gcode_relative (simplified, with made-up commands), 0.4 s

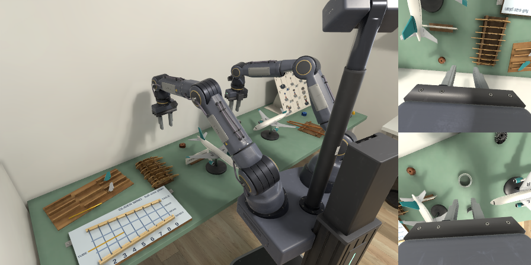R 576 -26 225, 8 3 -100, -2 -100 -3, 30. L 603 351 215, -1 -1 -100, -18 98 -1, 41. Base. Camera -443 664 848, 77 -36 -53, -43 -90 -1

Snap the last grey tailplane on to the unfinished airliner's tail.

T1 G91 G1 X0.1 Y1.5 Z0.0
T2 G91 G1 X0.1 Y1.5 Z-0.6
M100 (base) -1.2 115.0 5.9
